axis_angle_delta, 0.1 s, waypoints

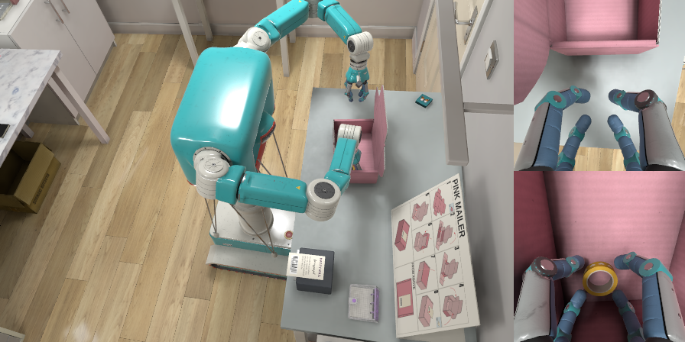R 420 14 824, 4 6 -100, 79 -61 -1, 51, tips 0 -32 123, 32 0 123, 0 33 123, -32 0 123. L 416 270 920, 3 -26 -96, -62 -76 19, 34, tips 0 24 123, 23 0 123, 0 -24 123, -24 0 123. Base. Camera 425 -821 2160, -21 49 -85, 97 21 -12

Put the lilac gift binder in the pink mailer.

right position: 0.1 0.0 3.2; rotation: 0.74 -0.67 -0.03 0.8; gripper: 5.2; thumb: 0.0 0.1 0.0; index: -0.1 0.0 0.0; middle: 0.0 -0.1 0.0; ring: 0.1 0.0 0.0
left position: 0.0 -0.1 0.0; rotation: 0.24 -0.96 -0.13 0.3; gripper: 3.4; index: 0.0 0.0 0.0; middle: 0.0 0.0 0.0; ring: 0.0 0.0 0.0
base: -0.1 0.0 0.0
